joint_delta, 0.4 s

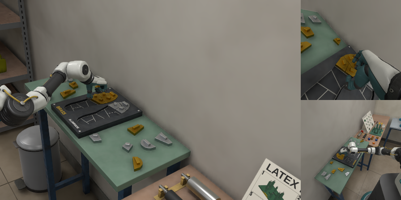R joints 5 49 96 37 -59 19, 489 -503 55, 9 -1 -100, 97 -20 9, 30, tips 16 16 107, 16 78 108, 6 44 74, -10 41 64, -21 38 59. Torso joints 458. Base. Camera -681 -1198 829, 81 29 -50, 37 -92 7

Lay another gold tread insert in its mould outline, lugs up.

R562256588232320543501t500500500i500500500m500500500r500499502l500501501 B500500500
